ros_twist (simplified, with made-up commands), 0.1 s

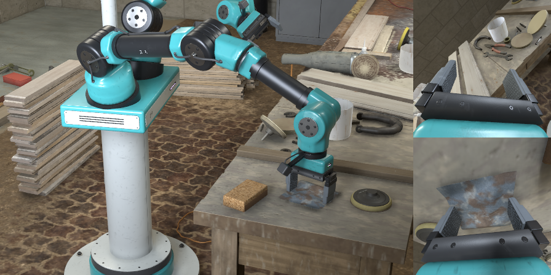R 711 -647 16, 0 0 -100, -90 44 0, 94. L 508 46 212, 77 -57 -28, -59 -49 -64, 94. Camera 778 -2198 846, -19 89 -41, 98 21 0

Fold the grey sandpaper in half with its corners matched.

right_twist: {linear: {x: 0.001, y: 0.005, z: 0.036}, angular: {x: 0.02, y: -0.05, z: 1.01}}
right_gripper: {position: 0.094}
left_twist: {linear: {x: 0.000, y: 0.000, z: 0.000}, angular: {x: 0.00, y: 0.00, z: 0.00}}
left_gripper: {position: 0.094}
